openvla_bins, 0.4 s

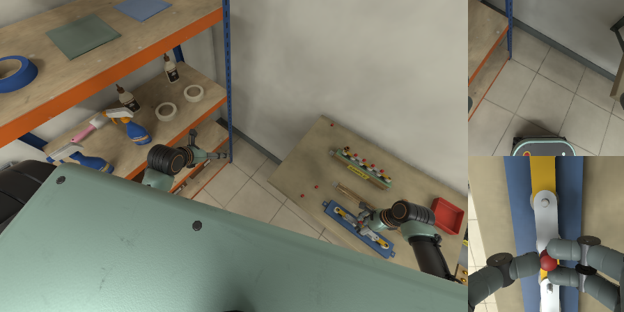R 521 280 727, -3 45 89, 66 -66 35, 4, tips 0 -12 129, 12 9 131, -12 8 130. L -97 -16 674, 34 -11 93, 93 18 -32, 126, tips 0 75 145, 12 -74 147, -12 -74 147. Base. Camera 1687, 0 -46 -89

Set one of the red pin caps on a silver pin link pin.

127 132 134 128 128 128 0 128 128 128 128 128 128 128 128 128 128 128 128 128 128 128 255 128 128 128 128 128 128 128 128 128 128 128 128
